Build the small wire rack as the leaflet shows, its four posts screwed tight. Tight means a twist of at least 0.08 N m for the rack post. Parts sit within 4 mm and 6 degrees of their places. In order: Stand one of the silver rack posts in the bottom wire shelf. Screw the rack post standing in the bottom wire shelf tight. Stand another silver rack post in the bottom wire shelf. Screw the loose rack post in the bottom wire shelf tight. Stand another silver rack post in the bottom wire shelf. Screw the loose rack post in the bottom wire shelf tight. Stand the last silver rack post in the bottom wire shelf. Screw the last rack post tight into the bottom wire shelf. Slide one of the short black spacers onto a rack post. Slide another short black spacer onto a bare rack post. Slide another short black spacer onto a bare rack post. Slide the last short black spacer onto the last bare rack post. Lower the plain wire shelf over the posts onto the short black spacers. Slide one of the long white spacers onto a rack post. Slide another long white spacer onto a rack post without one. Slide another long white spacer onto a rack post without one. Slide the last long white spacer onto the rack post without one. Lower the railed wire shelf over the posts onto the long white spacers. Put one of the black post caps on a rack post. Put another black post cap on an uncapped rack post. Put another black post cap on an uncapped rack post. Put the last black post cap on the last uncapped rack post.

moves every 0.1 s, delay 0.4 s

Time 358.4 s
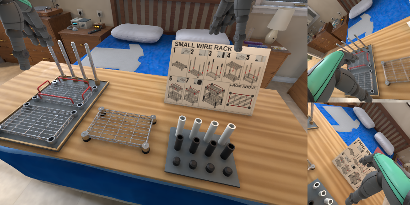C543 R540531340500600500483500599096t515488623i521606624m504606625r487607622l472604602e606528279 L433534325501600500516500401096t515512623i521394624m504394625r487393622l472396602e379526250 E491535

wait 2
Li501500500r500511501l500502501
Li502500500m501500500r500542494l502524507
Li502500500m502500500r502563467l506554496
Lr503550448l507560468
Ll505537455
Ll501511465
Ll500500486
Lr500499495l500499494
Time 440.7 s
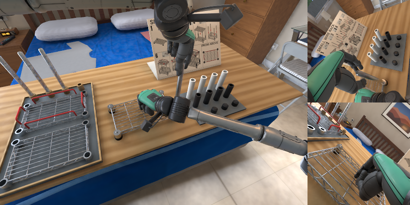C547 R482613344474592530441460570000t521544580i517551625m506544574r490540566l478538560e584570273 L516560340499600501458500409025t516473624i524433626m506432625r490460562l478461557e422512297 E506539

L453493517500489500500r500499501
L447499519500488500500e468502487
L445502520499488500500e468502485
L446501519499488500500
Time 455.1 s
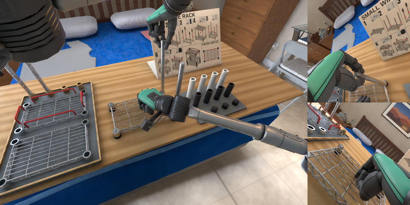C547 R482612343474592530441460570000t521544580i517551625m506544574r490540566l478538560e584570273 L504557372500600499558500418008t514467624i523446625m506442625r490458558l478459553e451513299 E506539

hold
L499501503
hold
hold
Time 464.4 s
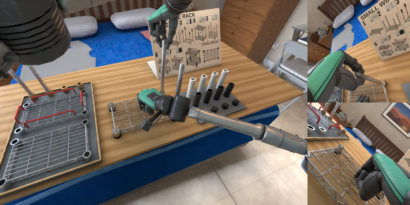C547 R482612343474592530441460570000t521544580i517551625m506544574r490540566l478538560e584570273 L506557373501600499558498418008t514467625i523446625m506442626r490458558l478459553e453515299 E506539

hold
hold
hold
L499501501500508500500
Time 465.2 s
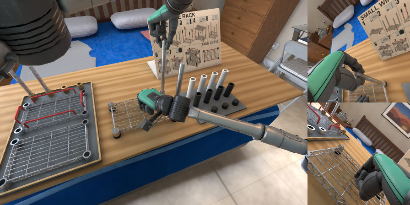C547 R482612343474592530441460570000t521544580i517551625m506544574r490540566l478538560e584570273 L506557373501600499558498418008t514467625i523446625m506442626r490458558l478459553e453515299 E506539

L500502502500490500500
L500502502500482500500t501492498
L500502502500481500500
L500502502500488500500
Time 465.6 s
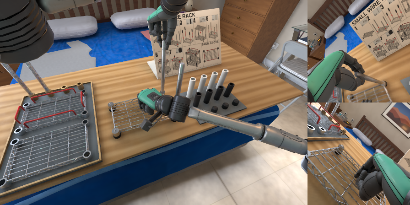C547 R482612343474592530441460570000t521544580i517551625m506544574r490540566l478538560e584570273 L505557373500600499538499408008t514467625i523446625m506442626r490458558l478459553e445514300 E506539

Ri500499499 L499501503500495500500m501503499
hold
hold
L499501501t501490497i500502499m500504499r500500499
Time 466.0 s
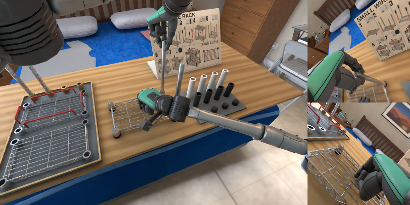C547 R482612343474592530441460570000t521544580i517551625m506544574r490540566l478538560e584570273 L506558372501600499554499416008t514468625i523446625m506442625r490458558l478459553e450515300 E506539

L498501500500501501500t502489496m499505498l501499499
L498501500500504501500r500499498
L498501501500508501500i499503499l500499499e489496500
L499501501500517500500m500506498l500500499
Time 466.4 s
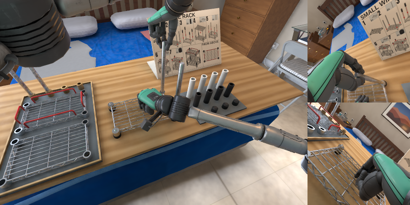C547 R482612343474592530441460570000t521544580i517552626m506544574r490540566l478538560e584570273 L505558372501600499558499418008t514467625i523447625m507442626r490458558l478459553e452516300 E506539

Ri501498499 L499501501500526499500
L499501501499537499500e462498501
L499501501499544499500
L499501501499548500500
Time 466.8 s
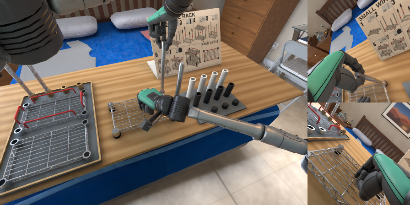C547 R481612343474592530441460570000t521544580i517552626m506544574r490540566l478538560e584570273 L505558372500600500551500414007t516466624i523446625m506442626r490457557l478458552e449515300 E506539

Ri500497499 L499501501500550499500t498490497
L499501502500550499500
L499501502500549499500
L499501503499549499500
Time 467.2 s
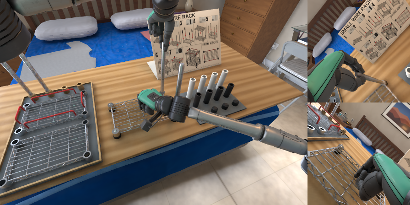C547 R482613343474592530441460570000t521544580i517551626m506544574r490540566l478538560e584570273 L505558372499600500501500400007t517466624i523446625m507442626r490457556l478458551e436515300 E506539

L499501503499548499500e507516504
L499501503500543499500
L499501503500534499500
Ri501496498 L500501503499520499500
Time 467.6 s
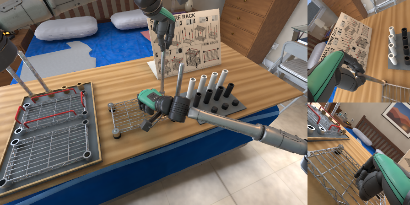C547 R482613343474592530441460570000t521544580i517551625m506544574r490540566l478538560e584570273 L505558372499600500438499422007t517466624i523446625m507442626r490457556l478458551e425522300 E506539

L500501502t497490497m500504498
hold
hold
L500501502500498500500t498492498i500503499m500504499
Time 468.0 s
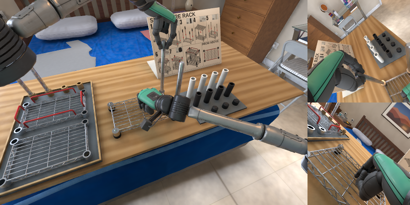C547 R482612343474592530441460570000t521544580i517552626m506544574r490540566l478538560e584570273 L505558371499600501406500465007t517467624i523446625m507443626r490457556l478458551e430526302 E506539

L500501502500495500500t499497500i500501500m500501500
L500501502500488500500t500501500i500499500m500499500
Ri501496498 L499501503500479500500i500498500m500499500
L499501502500466500500t500502500i500497500m500498500e483486496
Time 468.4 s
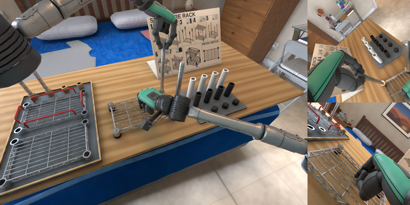C547 R482612343474592530441460570000t521544580i517551625m506544574r490540566l478538560e584570273 L505558371500600500405500468007t516467624i523446625m507442626r490457556l478458551e431527302 E506539

L499501502500456500500t500502500i500497500m500498500
Ri500496498 L500501501500452500500t500505500i500493500m500493500r500501501l500501501
L501501502499451500500t500506499i500488499m500493499r500502504l500501504
L501501502499450500500t499503500i500491500l500501503e519481499
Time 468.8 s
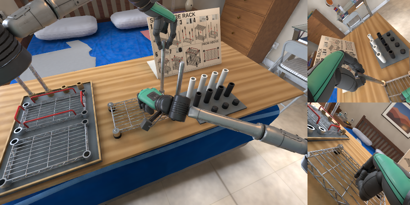C547 R482612343474592530441460570000t521544580i517551625m506544574r490540566l478538560e584570273 L505558372500600500415500448011t516469625i524444625m507441626r490457556l478458551e428526301 E506539

L500501502500449500500r500502504l501501506
L500500502500450501500m499499500r500501505l501501504
L500501502500451501500t500496500i500502500m499503500r500500505l501501504e544490500
L501501502499458501500t500495499i500501500m500501500
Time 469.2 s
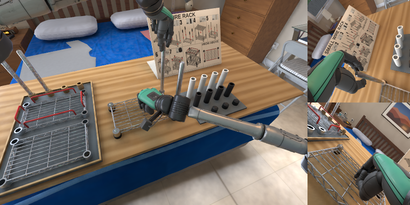C547 R482612343474592530441460570000t521544580i517550625m506544574r490540566l478538560e584570273 L505558372500600500465500406024t516474624i524435625m507434625r490459559l478460554e426519300 E506539

L500501502500466501500t500491498i500503499m500503499r500499500l500500499
L500502501499477500500t500499500i500499500m500501500r500500501l500500501
Ri500497499 L499502501499487500500t500497500i500502500m500502500r500501500l501500500
L499501502t501494498i500503499m500503499r500500497l500499498
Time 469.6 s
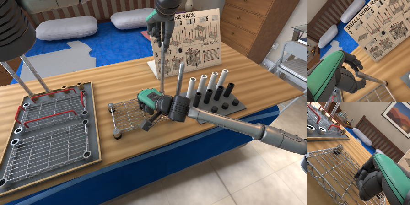C547 R482612343474592530441460570000t521544580i517550625m506544574r490540566l478538560e584570273 L504558372500600500532500405023t515472625i524433625m506434625r490460565l479461559e439514300 E506539

Ri500498499 Lt501492498i499505499m500504499r500500497l501500497
L500501502500500500500t500504501i500500501m500499501r500500501l500500501
Lt500506501r500500502l500500502
Lt500506501r500500502l500500502
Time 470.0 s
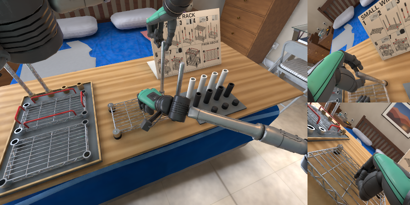C547 R482612343474592530441460570000t521544580i517550625m506544574r490540566l478538560e584570273 L504558372500600500557499418017t515468624i524435625m506436625r490460565l479461559e450514300 E506539

Lt500502500m500499500r500500501
L498501501
L497501501t500496500i500504500m500504500
Ri500499499 Lt500495500i500506500m500505500
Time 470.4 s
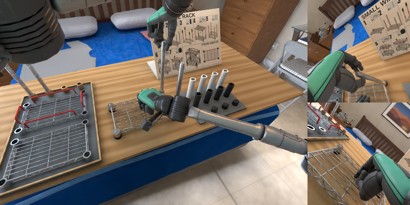C547 R482612343474592530441460570000t521544580i517550625m506544574r490540566l478538560e584570273 L504558372500600500558500418019t515471624i524436626m506436626r490460565l479461559e450514299 E506539

Ri500499499 Lt500495500i500506500m500505500
L500501502500501500500t500495500i500507500m500506500
L500501502500502500500t500501500i500507500m500506500
Ri500499499 L499502502500504500500i500502499m500506500
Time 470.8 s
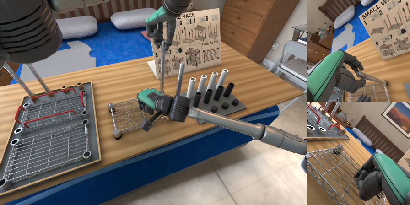C547 R482612343474592530441460570000t521544580i517550625m506544574r490540566l478538560e584570273 L504558372500600500558500418017t515470624i524437626m506438626r490460566l479461559e450514300 E506539

L500502502499508500500t500498499i499502498
Ri500500499 L500502502499516500500t500491498i499506498m500501499
L500501502500525500500t501486497i499508498m500502498r500500497l500500498
L499501502500536499500l501500497e462498500
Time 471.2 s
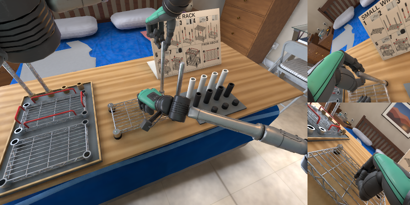C547 R482612343474592530441460570000t521544580i517550625m506544574r490540566l478538560e584570273 L504557372500600500556500417010t515469625i524443627m506445626r490460566l479461559e449514300 E506539

L498501503499544499500t500489497r500500497
L498502503499548500500t501489497i498509498m499504498r500500497l501499497
L498502503500549500500t501488496i497509497m499505497r500500497
Ri500500499 L498502503500549499500t501486495i497510496r500500497l500500498e475517500
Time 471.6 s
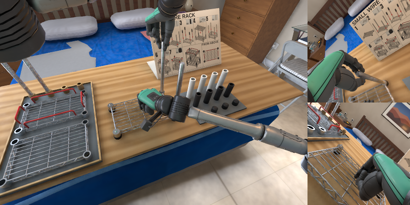C547 R482612343474592530441460570000t521544580i517550625m506544574r490540566l478538560e584570273 L504558372500600500532500405007t515467625i525443626m506445626r490460564l479461558e442514300 E506539

L498502504499548499500i497511496r500500497l500500498
L498501504499548499500l500500498
L499501504499547499500r500499498l500499498
L499501504500542499500
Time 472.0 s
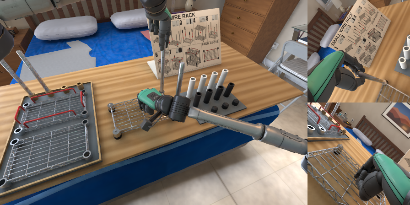C547 R481612343474592530441460570000t521544580i517550625m506544574r490540566l478538560e584570273 L504558372499600500467500406006t515466625i525443627m506446625r490460560l479460555e428517300 E506539

Ri500500499 L500501503500533499500t500490497i497509497m500503499
L499501503499518499500t500497499i499503499m500501500
L499501503499502500500t500501500i500499500m500499500r500501501l500501501e503497500
L499501502500487500500t500501500i500498500m500498500e489493498
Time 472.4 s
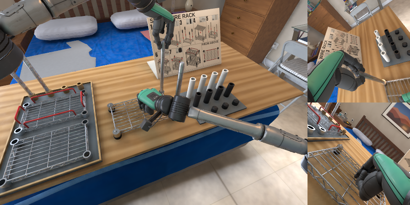C547 R481612343474592530440460570000t521544580i517551625m506544574r490540566l478538560e584570273 L504558372499600500416499446006t516466624i525443627m506447624r490460558l479460552e425524301 E506539

L499501501500475501500t500501500i500498500m500497500
L499502501499464500500t500502500i500498500m500497500
L500502500499457500500t500505500i500494499m500493500r500500501l500500501
L500502500500453500500t500505500i499492499m500492500r500500503l500500503
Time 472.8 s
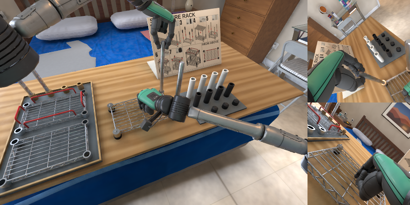C547 R481612343474592530441460570000t521544580i517551625m506544574r490540566l478538560e584570273 L503557373500600500407500462009t516468624i526441627m506446625r491460558l478460552e430527302 E506539

L501501500500452500500t500502500i499495499r500500503e508476497
L501501501500451500500i499499499l500500503
L501500501500451500500m501498501r500500502l500500503
L501501501500452501500r500500502l500500502
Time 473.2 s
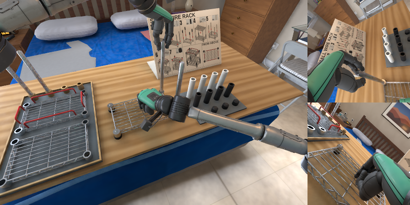C547 R482612343474592530440460570000t521544580i517551625m506544574r490540566l478538560e584570273 L503558372500600500438499422017t515471624i525437626m506440625r491460559l478460553e424522300 E506539

L501501502500453501500t500498500i499502500m500501500r499499504l501501503e543492501
Ri500499499 L501501502499458501500t500495499l501501501
L501501501499466500500t500499500l501500501
L501502500499478500500i500501500r500500501
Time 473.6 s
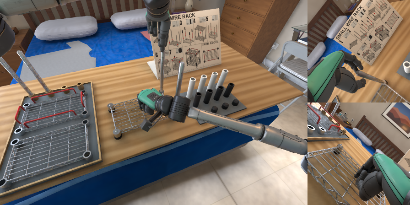C547 R482612343474592530441460570000t521544580i517551625m506544574r490540566l478538560e584570273 L503558372500600500501500400022t515472624i524434625m506435625r491461562l478460557e430514300 E506539

L500502501500488500500
L500502502500495501500
hold
L500501502499500500500
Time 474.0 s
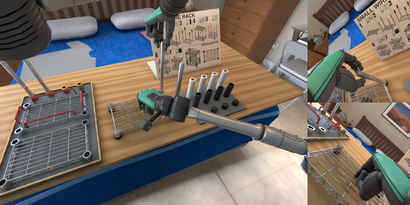C547 R481613343474592530441460570000t521544580i517551625m506544574r490540566l478538560e584570273 L503558372501600500552500414018t515469624i523436625m506436625r490460566l479461559e446513300 E506539

hold
Lt500498500i500502500m500502500
Lt500495500i500504500m500504500
Ri500498499 L499502502500501500500i500504500m500504500
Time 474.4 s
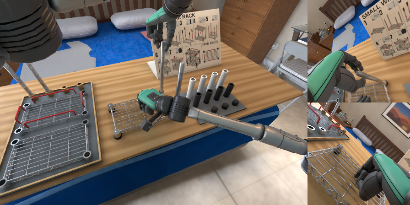C547 R482613343474592530441460570000t521544580i517551625m506544574r490540566l478538560e584570273 L504558372500600500558500418018t515470624i523436625m506436625r490460566l479461559e450514299 E506539

Lt500496500i500505500m500505500
L499501502500502500500t499500500i500499500m500505500
L499501502500504500500i500499500m500505500
L499501502500507500500m500505500
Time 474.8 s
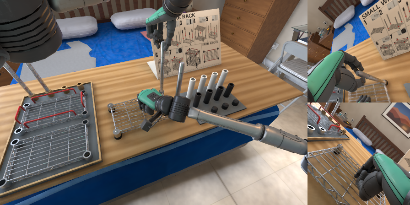C547 R482613343474592530441460570000t521544580i517551625m506544574r490540566l478538560e584570273 L504558372500600500558500418013t515467624i524439625m506439625r490460566l479461559e450514299 E506539

L499501502499516500500t500496499i500503499m500501499
L500501502499525500500t501491498i499505499m500501499r500500498l500500498e473496500
L499502502500536499500t501493498r500500497
L499501502500544499500t500493498m500502499r500500497l500500497
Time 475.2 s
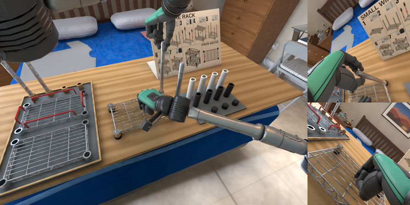C547 R482613343474592530441460570000t521544580i517551625m506544574r490540566l478538560e584570273 L503558372500600500554500416010t515467625i524439626m506444625r490460566l479461559e448514300 E506539

L499501503499548499500t500493497i499505498r500500497e461510499
L500501503499548499500t500492497i499507498m500503498r500500497l501499498
Ri500498499 L500501503500549499500t500490497m500504498r500500497l501499498
L500501503500549499500t501489497i499507498r500500497l501499498
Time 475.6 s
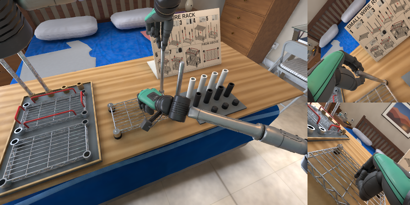C547 R482612343474592530441460570000t521544580i517551625m506544574r490540566l478538560e584570273 L503558372500600500517500402008t515465624i524439626m506445625r490460564l479461558e438512300 E506539

L500501503500549499500l500500498e497518503
L500501503500547500500t501488496i499508497m500504498r500499497l500500498
L501501503500541500500l500500498
Ri500499499 L501501502500533500500t500491498i499506498m500503499
